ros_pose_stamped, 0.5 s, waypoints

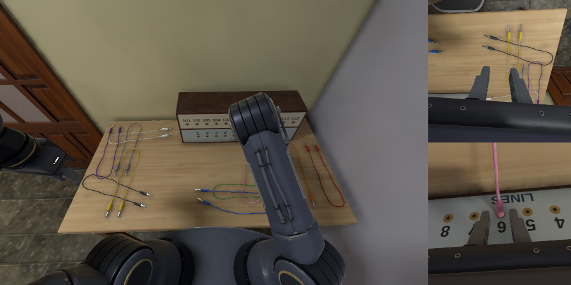R 618 -156 89, 50 2 -87, -3 100 0, 29. L 245 369 375, 11 -1 -99, 10 100 0, 29. Base. Head 0 52. Camera 48 2 773, 61 0 -79, 0 -100 0
right_pose: {position: {x: 0.6183, y: -0.1557, z: 0.0890}, orientation: {x: -0.015, y: 0.966, z: 0.006, w: 0.258}}
right_gripper: {position: 0.0287}
left_pose: {position: {x: 0.2451, y: 0.3689, z: 0.3753}, orientation: {x: 0.050, y: 0.997, z: -0.004, w: 0.053}}
left_gripper: {position: 0.0287}
base: {forward: 0.0000, left: 0.0000, turn_left: 0.000}
head: {pan: 0.001, tilt: 0.909}

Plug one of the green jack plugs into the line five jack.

right_pose: {position: {x: 0.4890, y: -0.2301, z: 0.1975}, orientation: {x: -0.027, y: 0.980, z: 0.005, w: 0.195}}
left_pose: {position: {x: 0.2892, y: 0.1847, z: 0.3080}, orientation: {x: 0.290, y: 0.954, z: -0.024, w: 0.075}}
base: {forward: 0.0002, left: 0.0000, turn_left: 0.000}
